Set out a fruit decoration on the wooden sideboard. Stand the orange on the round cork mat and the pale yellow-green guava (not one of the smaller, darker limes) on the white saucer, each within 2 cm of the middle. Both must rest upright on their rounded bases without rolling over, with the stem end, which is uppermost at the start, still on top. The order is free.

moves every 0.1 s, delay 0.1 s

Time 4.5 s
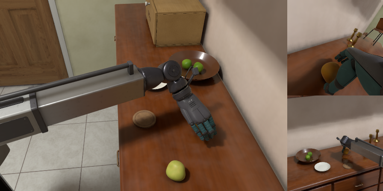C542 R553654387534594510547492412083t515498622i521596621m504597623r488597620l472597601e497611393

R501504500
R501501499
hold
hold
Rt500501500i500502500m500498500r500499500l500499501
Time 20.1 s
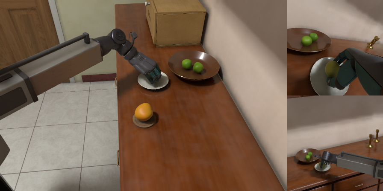C542 R509655459528593522581490442049t515514622i521578623m504578623r488572620l472574608e454613442

R500504499
R500502499
hold
R501501499
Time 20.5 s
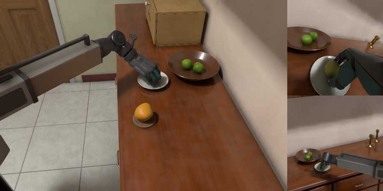C542 R509656459528593522581490442049t516515622i522578623m504578623r488572620l472574608e454614442

hold
hold
R501499499
hold
hold
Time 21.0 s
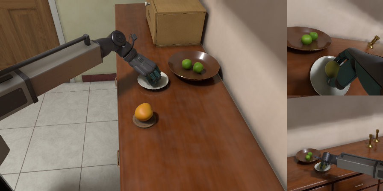C542 R509656459528593522581490442049t516515622i522578623m504578623r488572620l472574608e454614442

hold
hold
R500500498t500508499i499494500m500495499
Rt500501500i500499500m500499500
Rt500499500i500501500m500501500r500501500l500501500
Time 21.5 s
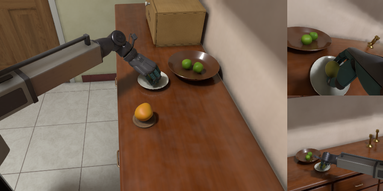C542 R509656459528593522581490442049t516514622i521579623m504578623r488572620l472574608e454614442

hold
Rt500499500i500501500m500501500r500502500l500502500
Rm500501500r500502500l500502500
Rt500496500i500504500m500504500r500505500l500505499
Rt499493499i500508500m500509500r500511500l500511498
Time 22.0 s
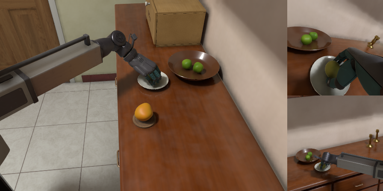C542 R509656459528593522581490442054t516512623i522581623m504581623r488574620l472576608e454614442

Rt499493499i499508500m500509500r500513500l500511497
Rt499497500i499504500m500505500r500511500l500509498
Rt500501500m500501500
Ri500499500
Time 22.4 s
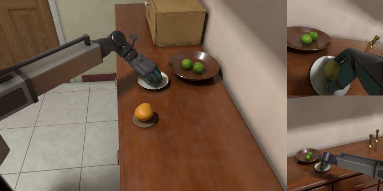C542 R509656459528593522581490442069t515505622i521589623m504589623r488587620l472587605e454614442

hold
hold
R499494498t500496500i500504499m500503499r500504500l500503499
R497488496t500493500i500507499m500506500r500507500l500506497
R494479494t500490500i500510498m500510500r500509500l500508497
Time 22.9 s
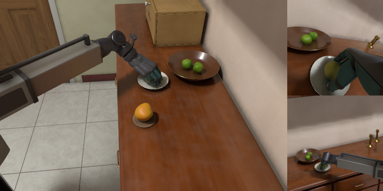C542 R509655459528593522581490442068t515506622i521589623m504590623r488590620l472590604e454613442

R492470492t500490500i500509498m500510500r500507500l500507496
R490460491r500506499
R490455490
R491456491
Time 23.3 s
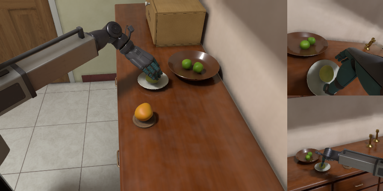C542 R506643456528593522581490442090t515495622i521600620m504601623r488599620l472598600e451603439

R492460492r500501500
R494468494
R496477496
R499488497
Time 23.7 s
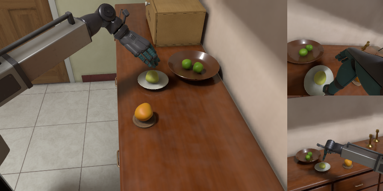C542 R502626453528593522581490442092t515494622i521600620m504602623r487602619l472599600e447589436

hold
hold
hold
hold
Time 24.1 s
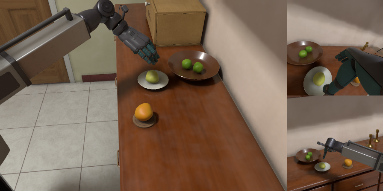C542 R501623453528593522581490442092t515494622i521600620m504602623r487602619l472599600e447586436

hold
hold
hold
hold
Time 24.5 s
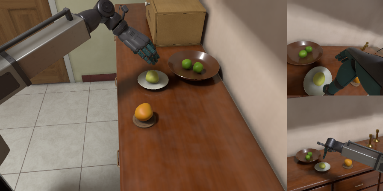C542 R501624453528593522581490442092t515494622i521600620m504602623r487602619l472599600e447586436

hold
hold
hold
hold
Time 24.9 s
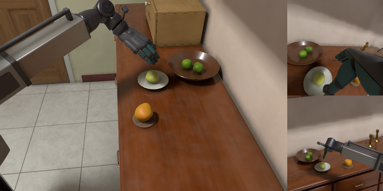C542 R501624453528593522581490442092t515494622i521600620m504602623r487602619l472599600e447586436

done
